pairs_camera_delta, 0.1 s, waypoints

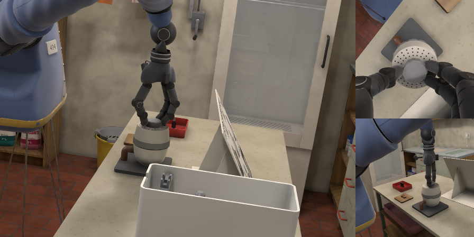R -73 -1 1806, -12 95 30, 83 -7 56, 39, tips 0 -33 176, 15 28 178, -15 28 177. Camera 1493, 11 -95 -30

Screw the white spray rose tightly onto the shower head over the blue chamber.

position x=+1 y=+0 z=+0 rotation rx=-0.6 ry=+5.6 rz=+1.9 grip=+7 thumb thumb_x=+0 thumb_y=-3 thumb_z=+0 index index_x=+0 index_y=+5 index_z=+0 middle middle_x=+0 middle_y=+5 middle_z=+0
